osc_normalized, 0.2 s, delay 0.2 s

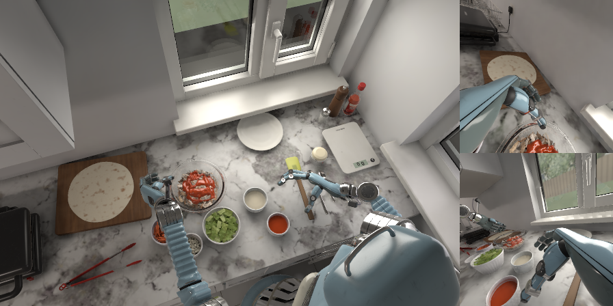R 229 -333 103, 34 71 -61, 92 -38 7, 108, tips 16 23 126, 25 155 127, 6 155 127, -11 156 122, -28 156 103. L 675 -164 141, -5 -86 -50, -90 -19 40, 50, tips 16 -56 128, 25 -122 127, 6 -122 127, -11 -123 122, -28 -126 106. Camera 263 140 1194, 20 -42 -88, -89 -45 1

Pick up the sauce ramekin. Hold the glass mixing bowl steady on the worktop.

[-0.030, 0.039, -0.028, 0.000, 0.000, 0.000, -1.00, 0.000, 0.012, 0.000, 0.000, -0.007, 0.000, 0.000, 0.000, 0.000, 0.000, -0.031, 0.000, 0.000, -0.019, 0.013, -0.012, -0.016, -0.035, 0.000, 0.000, 0.000, 0.08, 0.000, 0.000, 0.000, 0.000, 0.000, 0.000, 0.000, 0.000, 0.000, 0.000, 0.000, 0.000, 0.000, 0.000, 0.000]
